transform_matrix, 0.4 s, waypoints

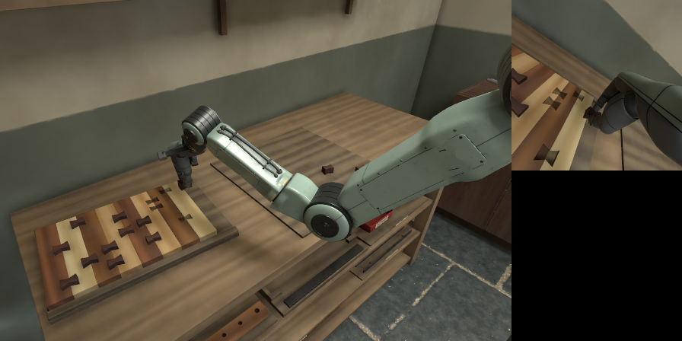R 761 121 97, 5 -1 -100, 96 -29 5, 1, tips 20 42 148, 21 70 150, 8 54 78, -13 50 70. Base. Camera 89 557 649, 56 -61 -56, -74 -67 0
matrix: 0.293 0.955 0.045 0.761 0.956 -0.293 -0.013 0.121 0.001 0.047 -0.999 0.097; gripper: 0.001; thumb: 0.020 0.042 0.148; index: 0.021 0.070 0.150; middle: 0.008 0.054 0.078; ring: -0.013 0.050 0.070
base: 0.000 0.000 0.000

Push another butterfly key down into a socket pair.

matrix: 0.301 0.952 0.054 0.813 0.954 -0.301 -0.012 0.192 0.005 0.055 -0.998 0.092; thumb: 0.020 0.048 0.147; index: 0.022 0.064 0.148; ring: -0.013 0.050 0.069
